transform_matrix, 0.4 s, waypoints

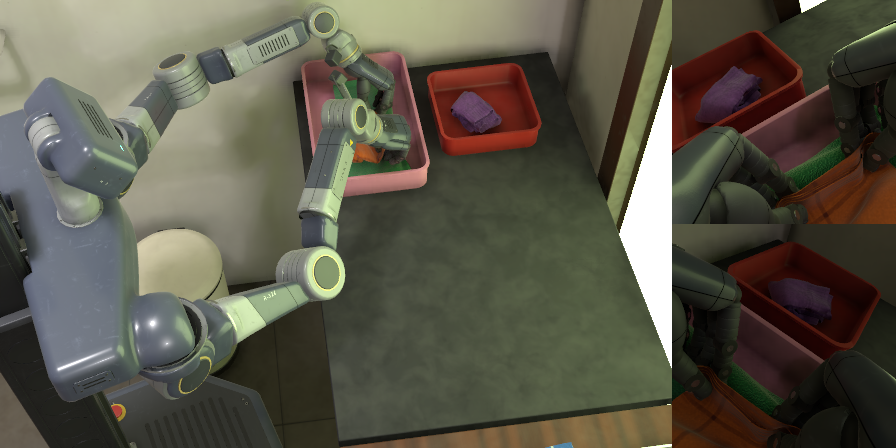R 629 201 44, -2 31 -95, 100 -5 -4, 0, tips 13 40 125, 22 51 126, 2 50 126, -12 47 121, -28 49 109. L 649 282 43, -17 -27 -95, -90 42 4, 0, tips 20 -40 125, 23 -55 127, 4 -44 124, -13 -47 121, -28 -48 109. Base. Camera 73 -985 1429, 22 59 -78, 91 -40 -5
right matrix: 0.062 0.998 -0.022 0.629 0.948 -0.052 0.313 0.201 0.311 -0.040 -0.950 0.044; gripper: 0.000; thumb: 0.013 0.040 0.125; index: 0.022 0.051 0.126; middle: 0.002 0.050 0.126; ring: -0.012 0.047 0.121; little: -0.028 0.049 0.109
left matrix: -0.390 -0.905 -0.172 0.649 -0.865 0.424 -0.268 0.282 0.315 0.044 -0.948 0.043; gripper: 0.000; thumb: 0.020 -0.040 0.125; index: 0.023 -0.055 0.127; middle: 0.004 -0.044 0.124; ring: -0.013 -0.047 0.121; little: -0.028 -0.048 0.109
base: 0.000 0.000 0.000

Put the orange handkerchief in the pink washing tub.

right matrix: 0.062 0.998 -0.022 0.630 0.948 -0.052 0.314 0.201 0.312 -0.040 -0.949 0.044; thumb: 0.016 0.050 0.121; index: 0.021 0.046 0.124; middle: 0.004 0.049 0.125; ring: -0.013 0.053 0.122; little: -0.029 0.055 0.110
left matrix: -0.390 -0.905 -0.168 0.650 -0.866 0.423 -0.267 0.281 0.313 0.042 -0.949 0.045; thumb: 0.016 -0.048 0.121; index: 0.021 -0.048 0.124; middle: 0.004 -0.049 0.125; ring: -0.013 -0.053 0.122; little: -0.029 -0.053 0.110
